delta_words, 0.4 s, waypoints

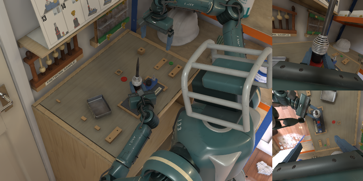R 112 876 1014, 1 100 0, -80 1 60, 110. L 41 1075 955, -25 9 96, 97 0 25, 34. Base. Camera 2101, 3 76 65, 100 -4 0

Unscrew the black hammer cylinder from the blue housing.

R right 0 L left 3 near 3 ccw 39 tipright 1 close 9 B500500500
